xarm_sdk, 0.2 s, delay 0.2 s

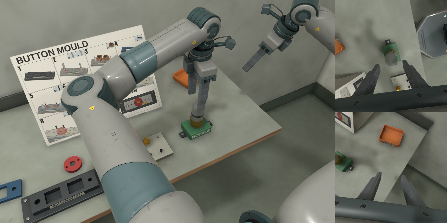R 646 -308 177, 38 19 -91, 45 -89 0, 57. L 583 -47 165, 1 0 -100, -99 12 -1, 66. Base. Camera 52 300 761, 63 -29 -72, -43 -90 -1
right.set_servo_cartesian([645.6, -308.3, 177.4, -179.9, -25.1, 26.9])
right.set_gripper_position(379)
left.set_servo_cartesian([583.5, -46.5, 164.9, -179.5, -0.2, -96.8])
left.set_gripper_position(440)
base.move(0.0, 0.0, 0.0)

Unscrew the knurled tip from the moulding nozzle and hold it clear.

right.set_servo_cartesian([645.7, -307.7, 177.5, -180.0, -25.0, 27.0])
left.set_servo_cartesian([580.5, -53.4, 157.2, -179.7, -0.3, -97.0])
base.move(0.1, 0.2, 0.0)
